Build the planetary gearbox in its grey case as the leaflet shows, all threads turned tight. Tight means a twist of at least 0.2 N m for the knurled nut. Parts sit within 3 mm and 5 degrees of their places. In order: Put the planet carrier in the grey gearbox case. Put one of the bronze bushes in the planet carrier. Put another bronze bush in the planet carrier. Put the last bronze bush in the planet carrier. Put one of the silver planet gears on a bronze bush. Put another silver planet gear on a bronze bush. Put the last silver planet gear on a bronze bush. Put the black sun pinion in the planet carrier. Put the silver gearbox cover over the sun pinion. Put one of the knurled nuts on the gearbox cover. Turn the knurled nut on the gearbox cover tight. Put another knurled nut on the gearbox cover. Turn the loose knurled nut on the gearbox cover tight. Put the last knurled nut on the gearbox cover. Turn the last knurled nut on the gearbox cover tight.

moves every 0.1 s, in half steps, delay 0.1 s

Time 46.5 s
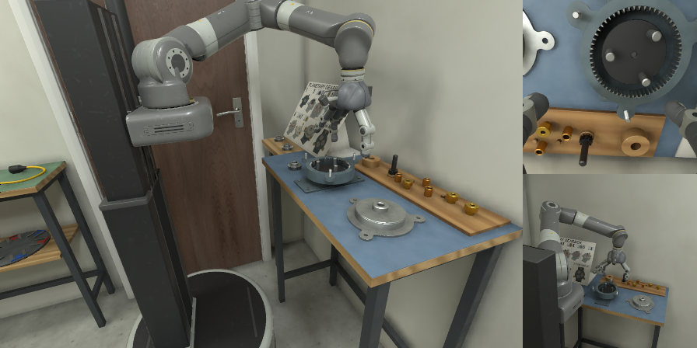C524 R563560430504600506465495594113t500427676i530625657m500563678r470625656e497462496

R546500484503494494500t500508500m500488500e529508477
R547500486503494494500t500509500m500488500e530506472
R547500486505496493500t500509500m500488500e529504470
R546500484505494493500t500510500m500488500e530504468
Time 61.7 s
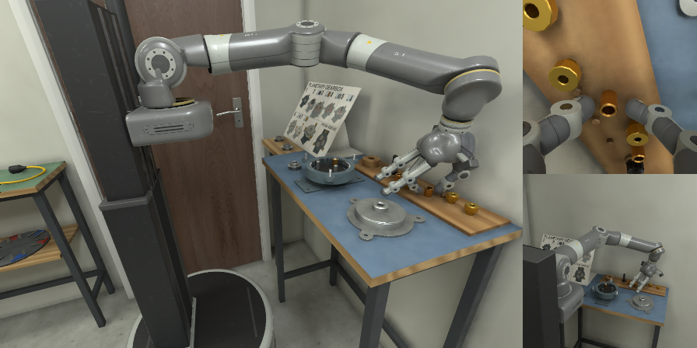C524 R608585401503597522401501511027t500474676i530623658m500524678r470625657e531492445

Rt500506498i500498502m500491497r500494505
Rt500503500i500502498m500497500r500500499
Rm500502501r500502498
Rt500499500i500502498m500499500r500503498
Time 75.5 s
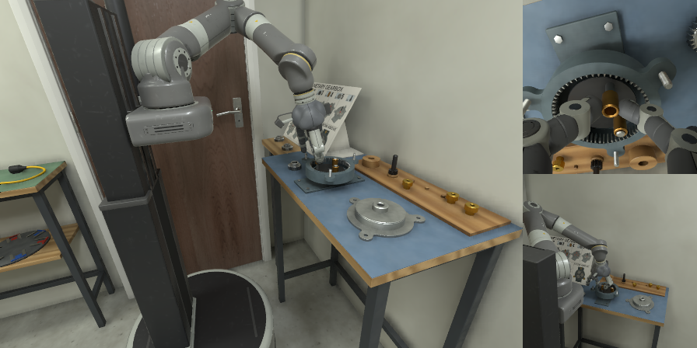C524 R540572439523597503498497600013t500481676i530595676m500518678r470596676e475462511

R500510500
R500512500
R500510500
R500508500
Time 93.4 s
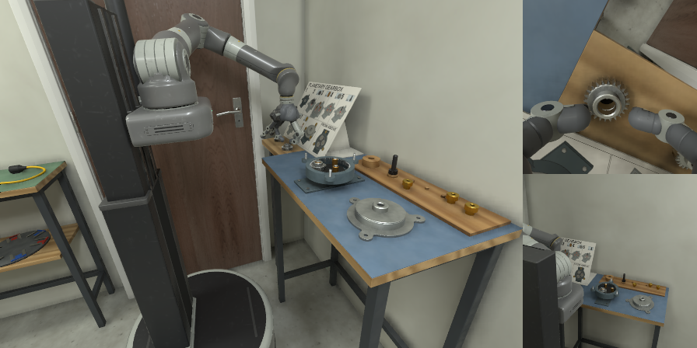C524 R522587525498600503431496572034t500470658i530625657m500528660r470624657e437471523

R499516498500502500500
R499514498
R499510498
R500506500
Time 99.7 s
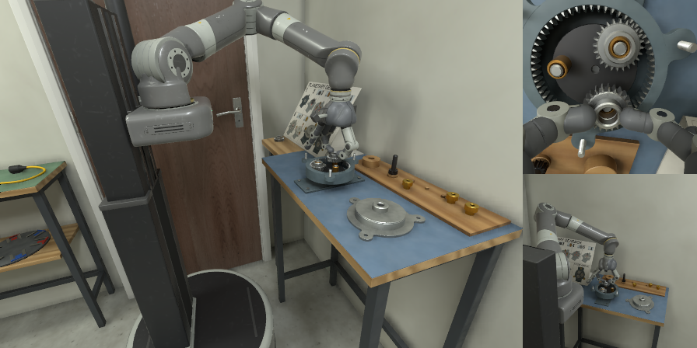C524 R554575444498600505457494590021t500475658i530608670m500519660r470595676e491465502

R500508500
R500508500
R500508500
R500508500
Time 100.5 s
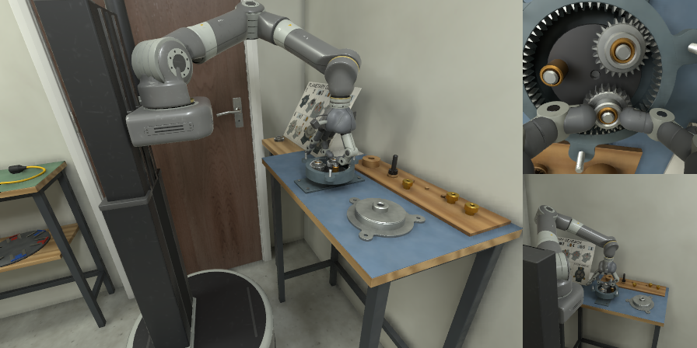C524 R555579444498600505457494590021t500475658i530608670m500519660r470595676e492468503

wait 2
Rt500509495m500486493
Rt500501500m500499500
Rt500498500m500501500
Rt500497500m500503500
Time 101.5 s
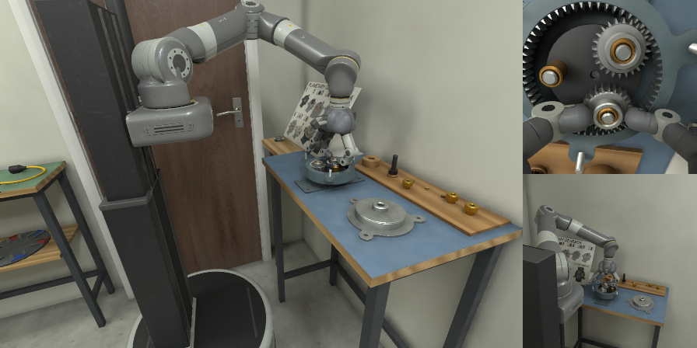C524 R555579444498600505457494590034t500469658i530611668m500526660r470604672e492468503

Ri500506495m500501500r500518487
Rt500500501i500505495
R500490500t500502500i500508493r500508493
R500476500i500511491r500505496
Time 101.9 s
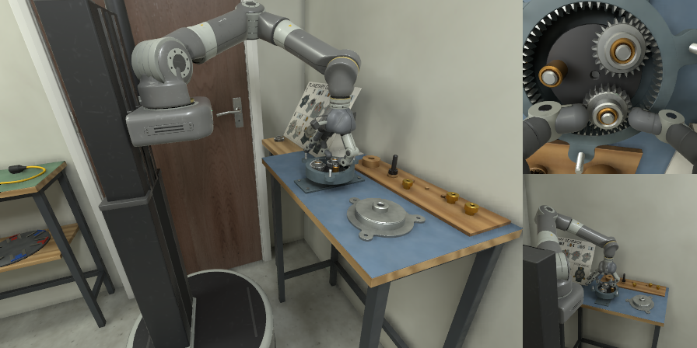C524 R555578444498600505457494590035t500469658i530616664m500528660r470621660e492467503

R495468507500496500500
R491472521498486501500i500504496
R485482544500474500500
R477492567500462500500e449498532
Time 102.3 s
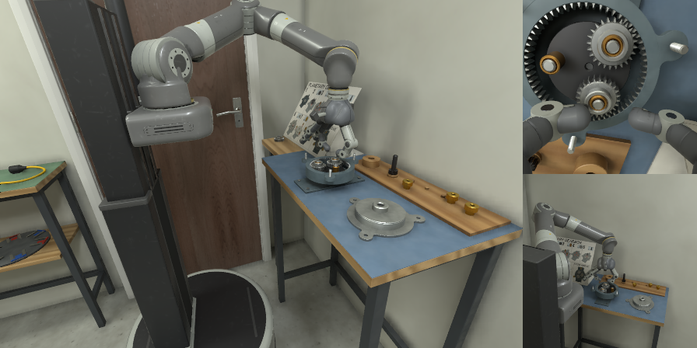C524 R553572449497600505447494585034t500470658i530624657m500528660r470625657e486463505

R471498580500452500500e439504538
R471500584500450500500e435502535
R471500584500450500500
R471500584500448500500
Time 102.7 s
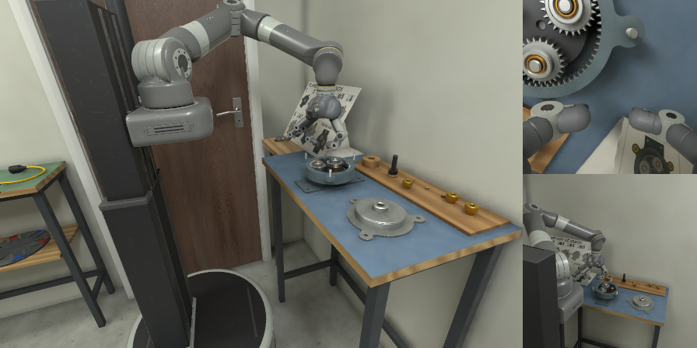C524 R546572468496600503419495559034t500470658i530624657m500528660r470625657e472464513

R470500587500450500500
R470500587500450500500e439504522
R471500584500450500500e441508521
R471500584502450499500e445508516
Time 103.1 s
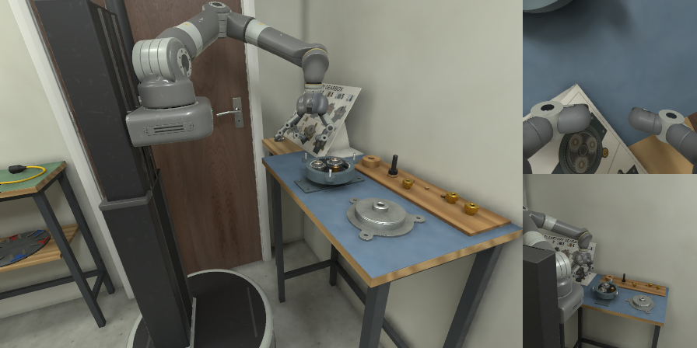C524 R540572487496600501403496523034t500470658i530624657m500528660r470625657e458464518

R469500585502450499500
R469500585500450500500
R469500585500448500500
R472500586500448500500
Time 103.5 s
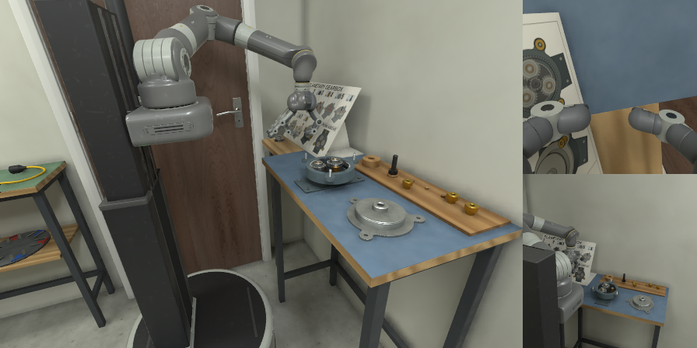C524 R533572506496600499402496483034t500470658i530624657m500528660r470625657e446465521

R472500586502450499500e460510506
R469500585502450499500e460512506
R469500585500450500500e466510505
R471500584500450500500e472510504
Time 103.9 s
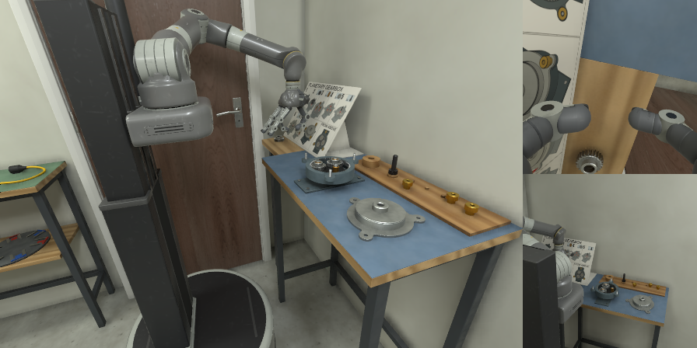C524 R527572526497600498416496446034t500470658i530624657m500528660r470625657e437467522

R471500584502450499500e474510503
R469500585502450499500e474512503
R471500580500450500500e481512503
R475502571500450500500e486512503
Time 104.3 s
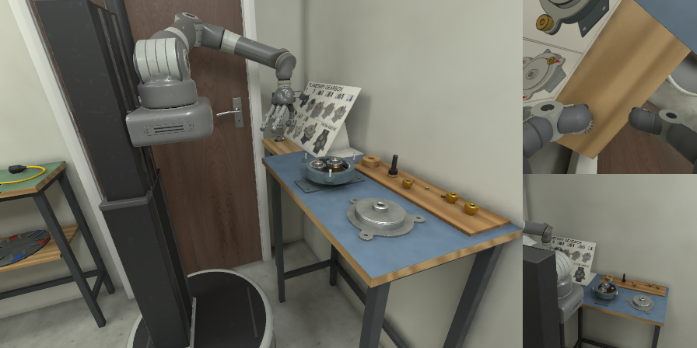C524 R520572545498600496443496418034t500470658i530624657m500528660r470625657e432470523

R481506561502454499500e490512503
R482514551503460501500e493516504
R485528543503472501500
R488548536
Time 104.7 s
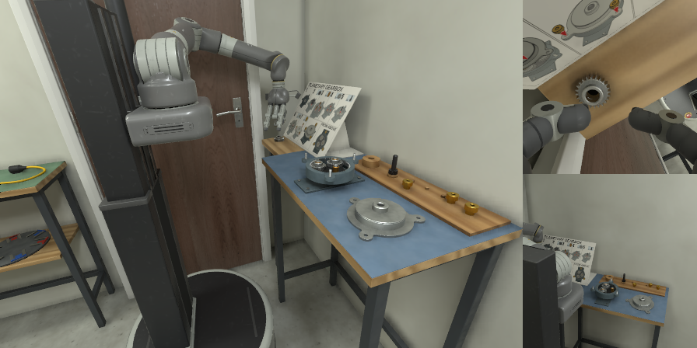C524 R516576557499600496471496404034t500470658i530624657m500528660r470625657e430474524

R491554525
R497548511
R498532501
R499514498
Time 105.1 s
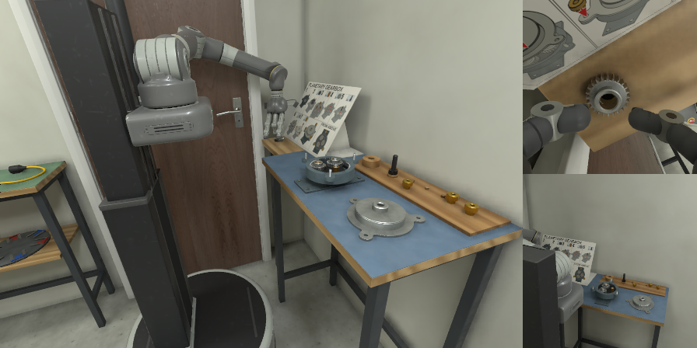C524 R515586560499600497471496404034t500470658i530624657m500528660r470625657e432481526

hold
hold
hold
R504504500500494500500
R506510499498490501500
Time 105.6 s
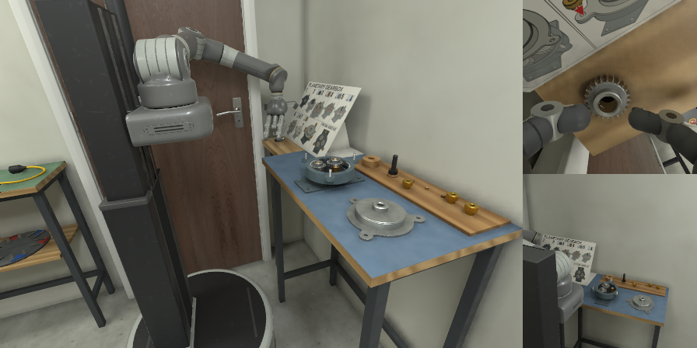C524 R515586560499600497472497404034t500470658i530624657m500528660r470625657e432481526

R504514500
R502514499500498500500
R499512498
R499510498t500504500m500496500
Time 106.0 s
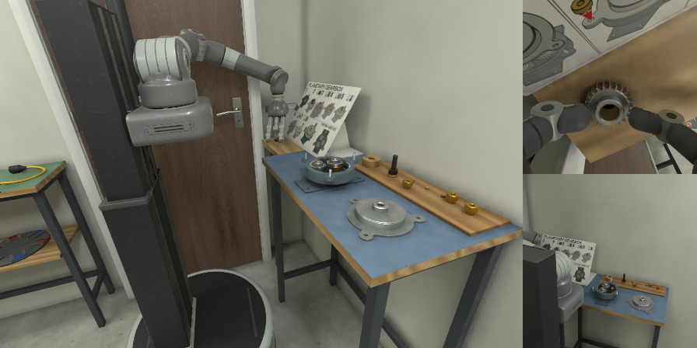C524 R516589560499600496476496403034t500470658i530624657m500528660r470625657e433483526

Rt500505500m500495500
Rm500495500
Rt500503500m500495500
Rt500499500m500501500
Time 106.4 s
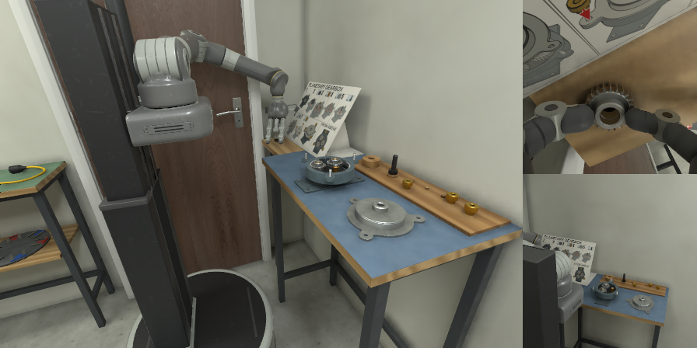C524 R516590560499600496476496403027t500474658i530624657m500524660r470625657e433483526

Rt500504497i500497503m500490495r500498501
Rt500510494i500493506m500480489r500495504
Rt500515492i500493506m500473484r500493506
Ri500492506m500476486r500492506
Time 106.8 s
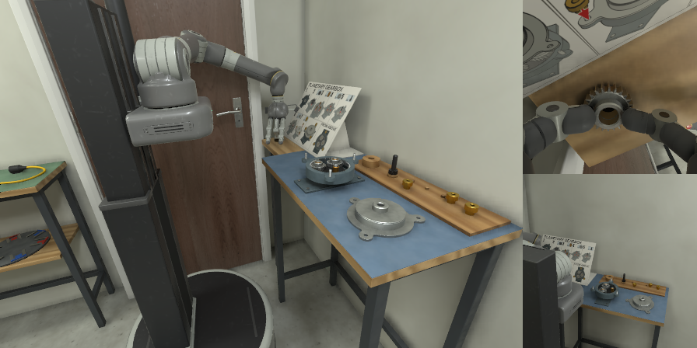C524 R516590560499600496476496403023t500475657i530619662m500521659r470620661e433483526

Rt500517492i500492506m500474486r500492506
Ri500492506r500492506
R500498500i500492505r500492505
Ri500492505r500492505
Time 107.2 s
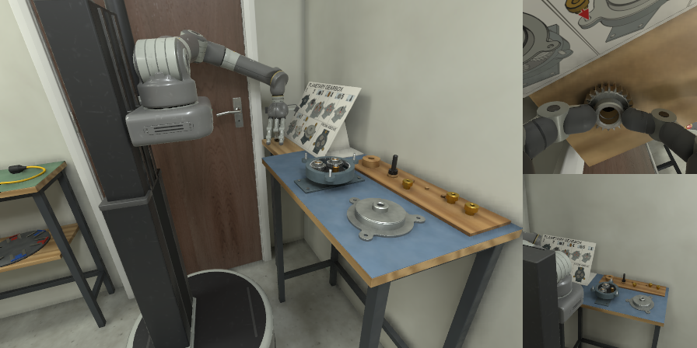C524 R516590560499600496476496403022t500475657i530610669m500521660r470610668e433483526

Ri500492505r500492505
R500498500i500492505r500492505
hold
hold
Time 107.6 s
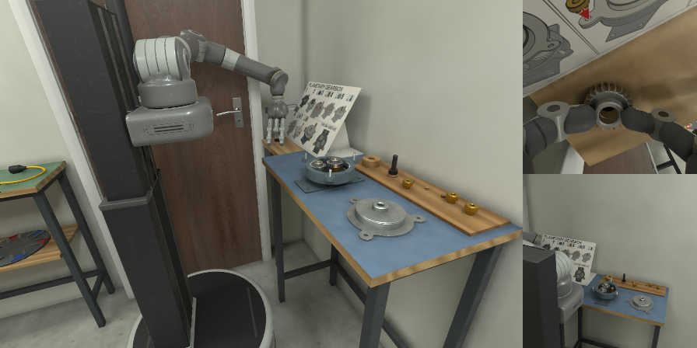C524 R516590560499600496476496403022t500475658i530600674m500521660r470601674e433483526

R500498500
R500494500
R500480500
R501462497
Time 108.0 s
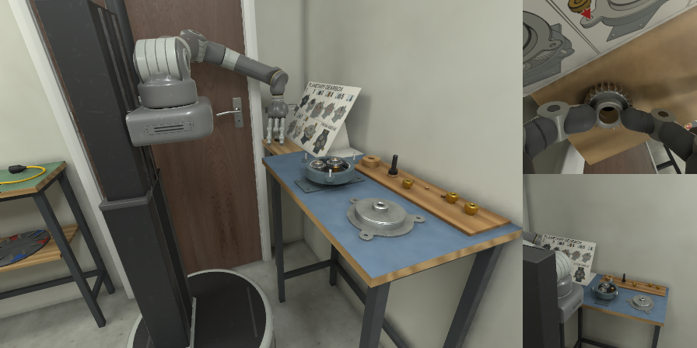C524 R516588560499600496476496403022t500475658i530599675m500521660r470599675e433482526

R502444495e490472494
R504430486e486466492
R509424466e489454488
R518428440500502500500
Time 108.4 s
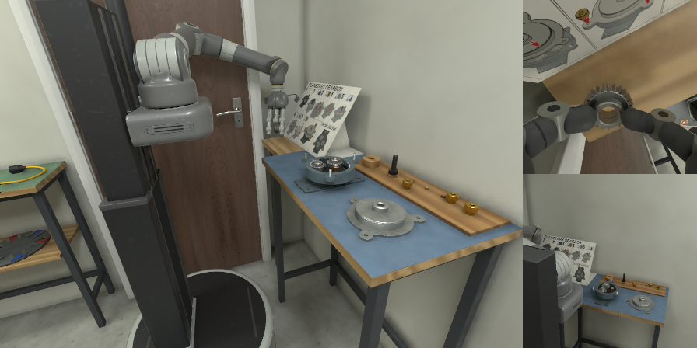C524 R517574556499600497476497403022t500475658i530599675m500521660r470599675e430474524

R521448422500518500500
R523470412498534501500
R526486406498534501500
R530496400500530500500e517490498
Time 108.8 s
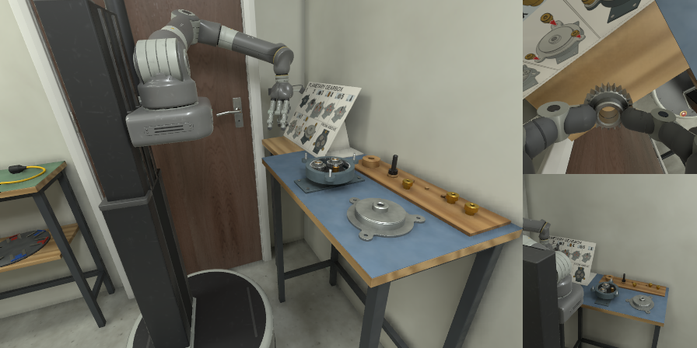C524 R522566537499600497457497410022t500475658i530599675m500521660r470599675e431466521

R529500398500528500500e521496500
R529498398498526501500e527494499
R529498398498524501500
R530498400497526499500
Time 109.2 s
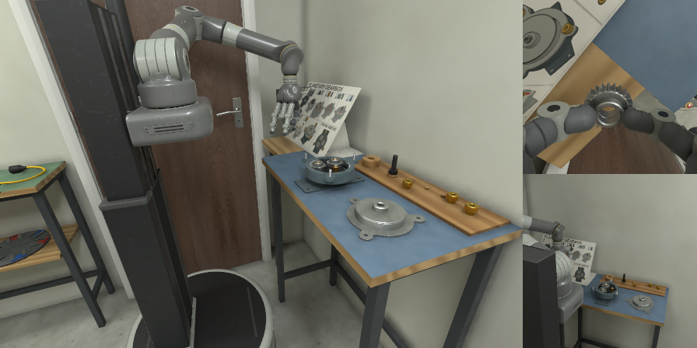C524 R528567514498600498440497420022t500475658i530599675m500521660r470599675e437464521

R529498398497526499500
R527498399500526500500e546500497
R529498398500526500500e551504497
R529500398498526501500
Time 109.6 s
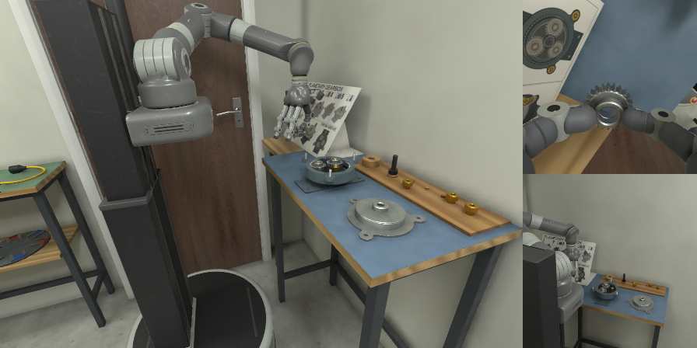C524 R534566491497600498425497434022t500475658i530599675m500521660r470599675e447463520

R529500398498526501500
R529498398499526498500
R527498399499526498500e565508485
R527498399498526501500e570512482
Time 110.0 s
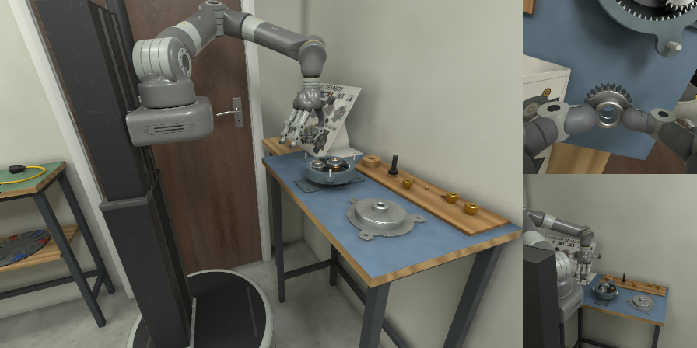C524 R540566468497600499413497451022t500475658i530599675m500521660r470599675e463463517

R530498400498526501500e576510477
R530498400499526498500
R527498399499524498500
R526498402500524500500
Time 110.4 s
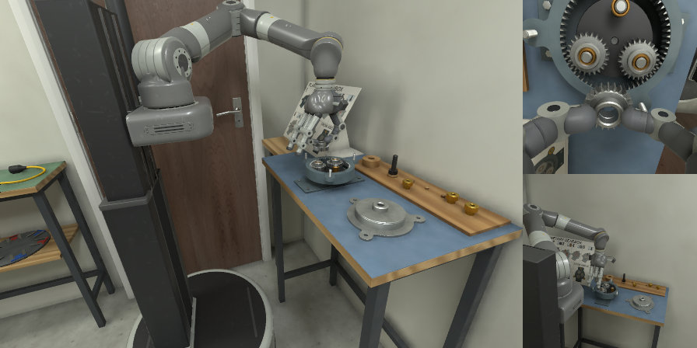C524 R546566446496600499405496469022t500475658i530599675m500521660r470599675e480464509

R526498410500524500500
R521500425497520499500e553514469
R512510450497512499500
R507520476499506498500
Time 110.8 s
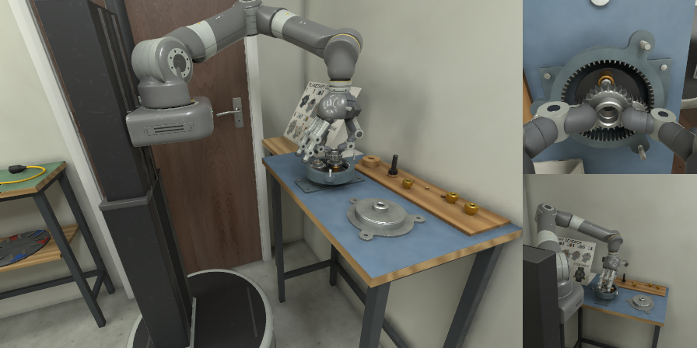C524 R551568429496600499401496484022t500475658i530599675m500521660r470599675e493466501

R504516491
hold
hold
hold
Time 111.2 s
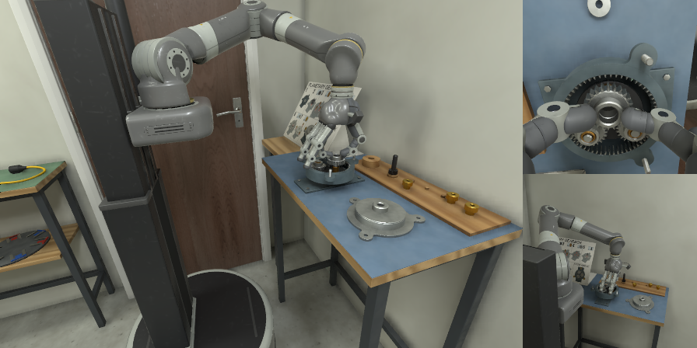C524 R551570428497600499401497485022t500475658i530599675m500521660r470599675e495468501

hold
R500502500501504502500
R500506500501508502500
R500508500
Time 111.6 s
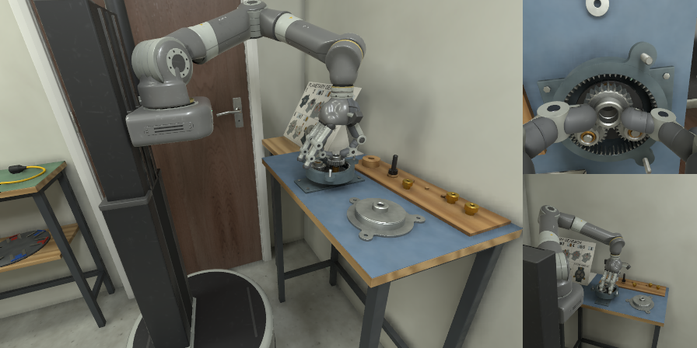C524 R551571428496600500401496488022t500475658i530599675m500521660r470599675e495468500

R500510500
R498510501
R500508500
R499508498
